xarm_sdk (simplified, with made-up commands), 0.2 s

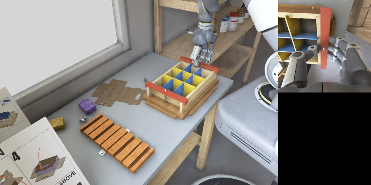R 529 -175 103, -2 6 -100, 25 -97 -7, 21, tips 0 -24 176, 30 20 178, 0 21 178, -30 21 178. Camera -114 569 675, 67 -39 -62, -55 -84 -6
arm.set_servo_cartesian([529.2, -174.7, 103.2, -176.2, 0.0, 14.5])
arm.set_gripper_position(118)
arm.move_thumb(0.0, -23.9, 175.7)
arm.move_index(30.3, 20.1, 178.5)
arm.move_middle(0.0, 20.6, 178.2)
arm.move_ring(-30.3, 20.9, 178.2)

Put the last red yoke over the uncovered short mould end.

arm.set_servo_cartesian([529.3, -174.7, 108.1, -176.2, 0.1, 14.6])
arm.set_gripper_position(140)
arm.move_thumb(0.0, -26.5, 175.7)
arm.move_index(30.3, 22.5, 178.4)
arm.move_middle(0.0, 23.0, 178.1)
arm.move_ring(-30.3, 23.4, 178.1)
